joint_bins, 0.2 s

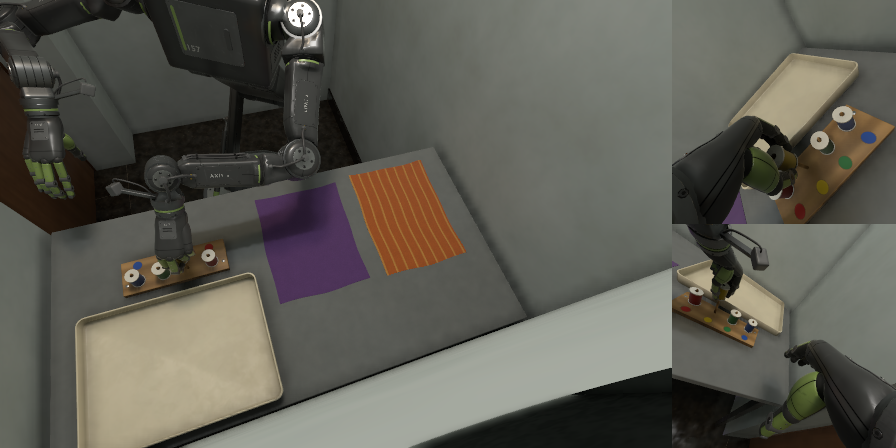R joints 42 65 -40 128 -128 67 -143, 456 -233 954, 14 5 -99, 94 31 15, 96, tips 15 -12 123, 21 106 124, 4 106 125, -13 107 122, -28 104 102. L joints 60 14 -64 86 23 -94 71, 571 46 877, 0 1 -100, -96 -26 0, 25, tips 15 -26 124, 24 -65 125, 6 -67 125, -10 -43 56, -22 -42 51. Torso joints 401. Base. Camera 815 408 1703, -46 -1 -89, -20 98 9

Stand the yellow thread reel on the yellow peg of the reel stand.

128 128 128 128 128 128 128 255 128 128 128 128 128 128 128 128 128 128 128 128 128 128 128 127 127 127 126 127 130 128 28 128 128 128 128 128 128 128 128 128 128 128 128 128 128 128 128 128 128 128
